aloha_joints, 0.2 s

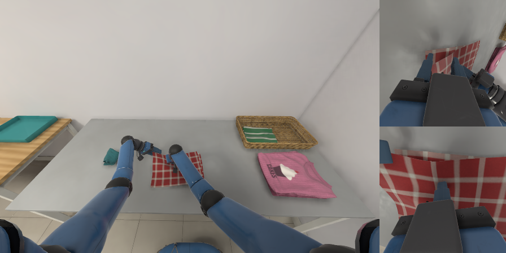R joints -32 34 58 1 -72 13, 610 121 818, 29 20 -94, 34 -94 -9, 0. L joints 16 38 49 42 -89 -17, 662 233 850, 18 -64 -75, -4 -76 64, 44. Torso joints 668. Base. Head 0 42. Camera 112 -1 1601, 74 0 -67, 0 -100 0
[0.287, 0.662, 0.860, 0.726, -1.549, -0.288, 0.47, -0.561, 0.591, 1.018, 0.013, -1.255, 0.224, 0.00, 0.668, 0.000, 0.000, 0.000, 0.000, 0.734]

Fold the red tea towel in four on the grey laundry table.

[0.292, 0.677, 0.838, 0.725, -1.547, -0.293, 0.47, -0.560, 0.594, 0.993, 0.016, -1.239, 0.222, 0.00, 0.668, 0.000, 0.000, 0.000, 0.000, 0.736]
